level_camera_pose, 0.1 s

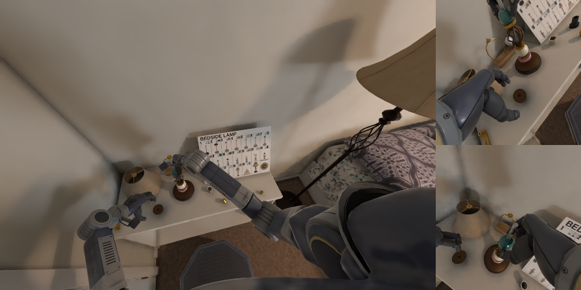R -197 606 337, -34 93 -15, -39 0 92, 24, tips 15 20 124, 15 73 126, 7 45 63, -10 43 56, -22 42 51. L -324 714 202, 12 99 -2, -18 0 -98, 71, tips 15 -5 124, 24 -91 125, 6 -91 125, -10 -40 66, -21 -39 60. Base. Camera 832, 0 77 64, 100 0 0
R451651334466593485461500592024t500500500i500500500m500500500r500500500l500500500 L419678300512599498482500402071t500500500i500500500m500500500r500500500l500500500 B500500500

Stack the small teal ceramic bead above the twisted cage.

R453650335466593485461500592030t500495500i500506500m500500502r500500501l501499501 L424685301503600500486500401065t500497500i500503500m500502500
